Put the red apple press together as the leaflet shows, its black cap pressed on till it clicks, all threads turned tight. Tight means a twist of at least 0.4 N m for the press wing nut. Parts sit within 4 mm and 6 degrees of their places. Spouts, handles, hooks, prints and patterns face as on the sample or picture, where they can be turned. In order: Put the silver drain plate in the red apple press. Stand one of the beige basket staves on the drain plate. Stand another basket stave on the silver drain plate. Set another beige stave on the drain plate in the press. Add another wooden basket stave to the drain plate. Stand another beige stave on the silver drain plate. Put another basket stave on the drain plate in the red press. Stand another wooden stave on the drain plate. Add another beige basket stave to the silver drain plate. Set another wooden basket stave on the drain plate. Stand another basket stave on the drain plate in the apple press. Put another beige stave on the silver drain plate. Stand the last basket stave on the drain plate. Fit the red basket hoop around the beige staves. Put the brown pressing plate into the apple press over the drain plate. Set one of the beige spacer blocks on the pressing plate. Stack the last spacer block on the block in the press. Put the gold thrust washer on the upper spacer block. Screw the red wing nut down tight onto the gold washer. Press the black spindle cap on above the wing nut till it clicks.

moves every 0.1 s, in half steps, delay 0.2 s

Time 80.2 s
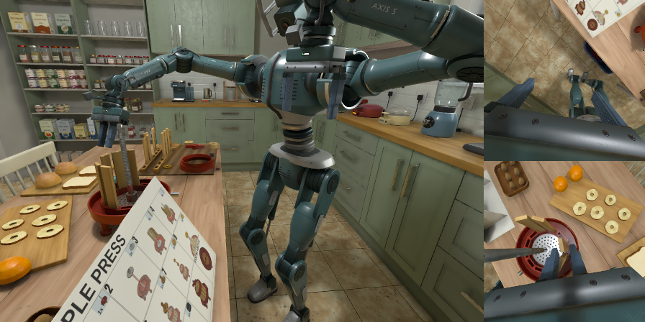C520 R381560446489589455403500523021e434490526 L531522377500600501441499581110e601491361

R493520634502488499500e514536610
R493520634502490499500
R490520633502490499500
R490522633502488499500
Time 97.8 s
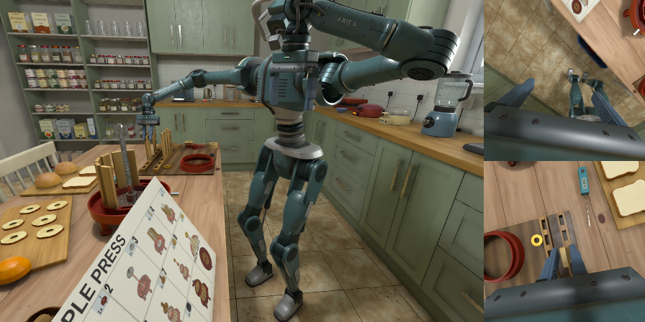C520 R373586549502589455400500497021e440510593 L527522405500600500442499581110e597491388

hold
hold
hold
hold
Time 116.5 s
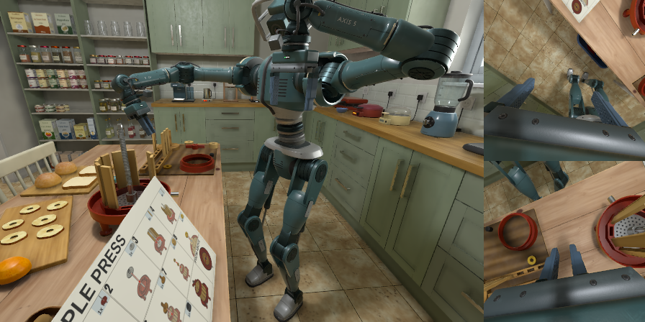C520 R401563496545589502505500400021e430503547 L527522405500600500442499581110e597491388

R457514632500440500500
R457512629500440500500
R455512628502442499500
R455512628502442499500e503494545
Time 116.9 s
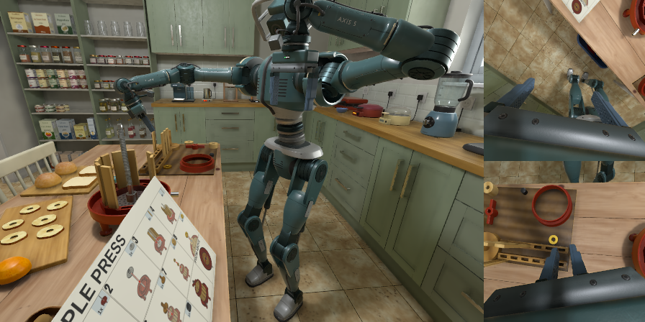C520 R392566524540589520546500411021e430504558 L527522405500600500442499581110e597491388

R454514631500440500500e506492554
R455514628500440500500e510492557
R453514629502442499500
R453512625502442499500
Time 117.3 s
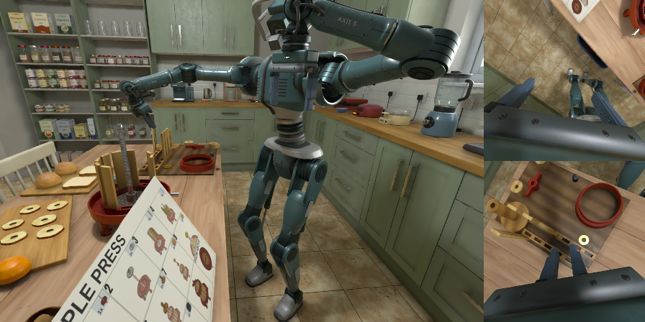C520 R382569552528589535579500438021e431503569 L527522405500600501442499581110e597491388

R451512626500442500500
R452512623500442500500
R455514614500446500500
R463520598500452500500
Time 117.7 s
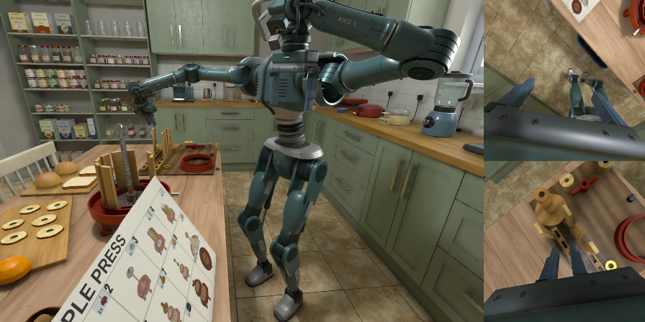C520 R372572579511589544597500476021e434503581 L527522405500600500442499581110e597491388

R473522569500466500500
R485522534500482500500
R494518510
hold
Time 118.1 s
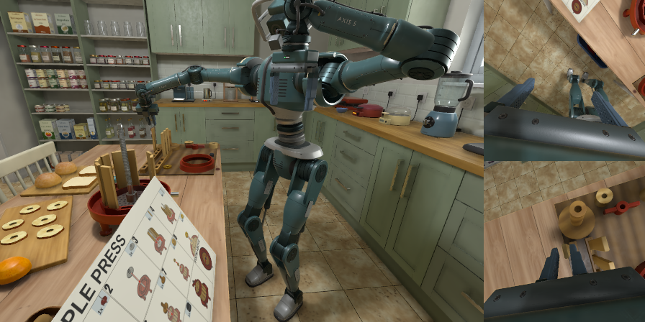C520 R366576595499589545600500502021e437506586 L527522405500600500442499581110e597491388

hold
hold
R500500500
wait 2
R503518501
R506536499
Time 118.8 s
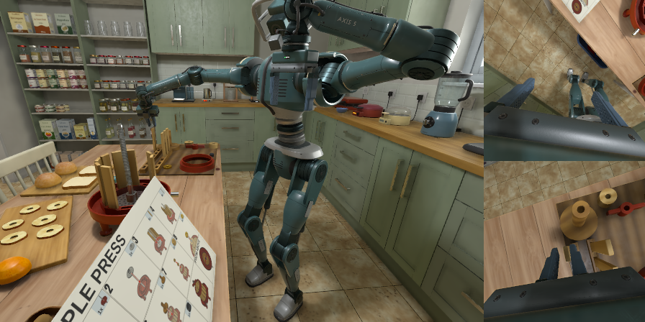C520 R366577595499589545600500502021e437506586 L527522405500600500442499581110e597491388

R504542500
R502538499
R500526500
R500512500
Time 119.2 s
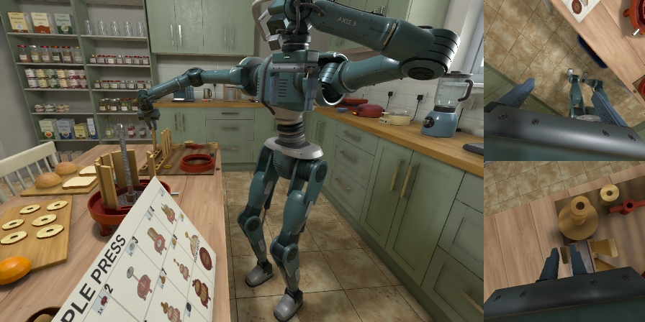C520 R366585595499589545600500502021e436510585 L527522405500600500442499581110e597491388

hold
R500500500
R500500500500500500478
hold
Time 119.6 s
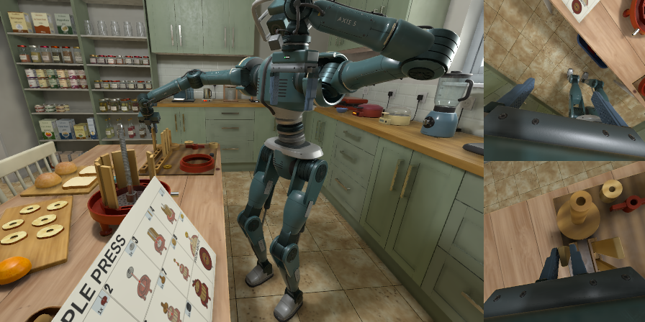C520 R366587595499589545600500502021e436510584 L527522405500600500442499581110e597491388

hold
hold
hold
hold
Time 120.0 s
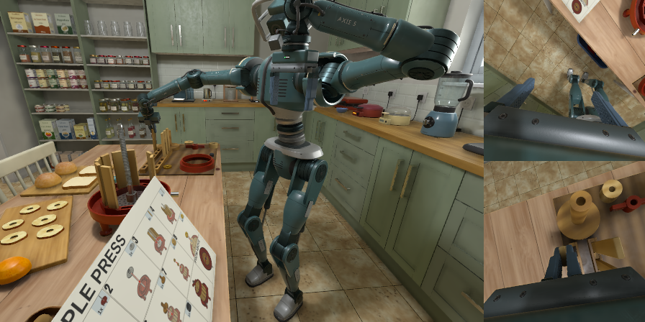C520 R366587595499589545600500502009e436510584 L527522405500600500442499581110e597491388

R500478500
R500456500
R501438495500498500500
R501432481500494500500
R503446445500484500500
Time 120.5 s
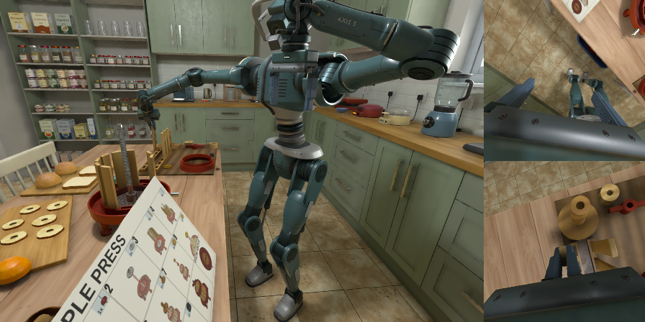C520 R367577594498589545600500503009e437507587 L527522405500600500442499581110e597491388

R507466408502472499500e501474497
R508482403502468499500e496476489
R507490417500474500500e495484487
R504494444500482500500e497492490
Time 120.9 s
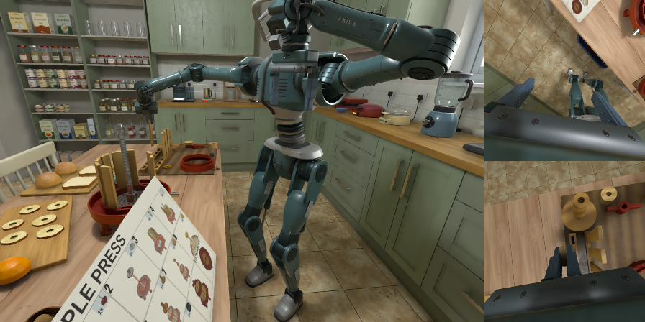C520 R368570579491589545598500520009e437501588 L527522405500600500442499581110e597491388

R502498468500490500500
R501500486
R500500496
hold
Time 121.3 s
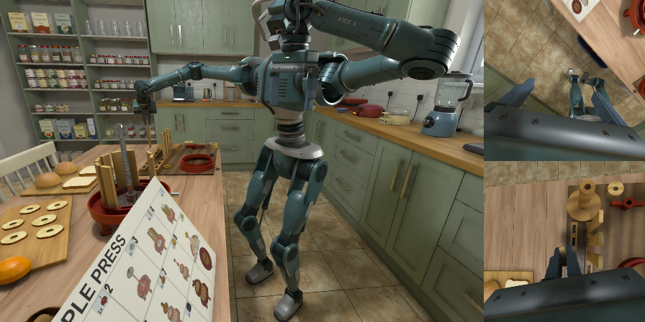C520 R368569571487589544596500529009e437500586 L527522405500600500442499581110e597491388

hold
B499502502
B496508508
B492515516
B488522523
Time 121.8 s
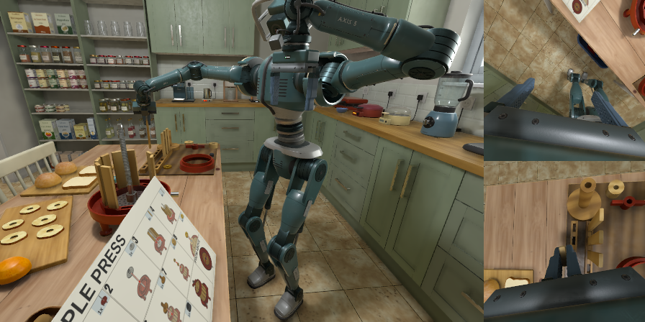C520 R369570569487589543596500529009e437500584 L529522404500600500441500581110e599491388

B484528528
B482531532
B481532533
B482530532
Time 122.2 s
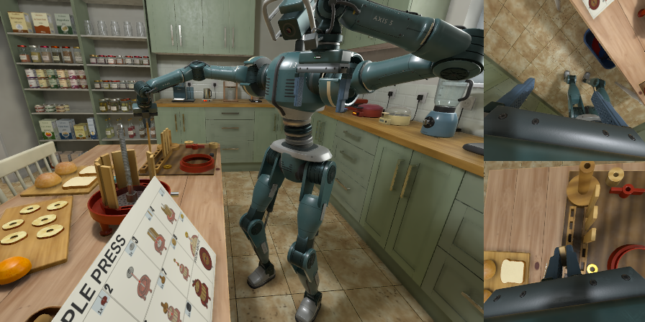C520 R378569545482589542592500538009e444500570 L553522396500600500434499575110e621491387

B485527528
B488521523
B492514515
B496506507
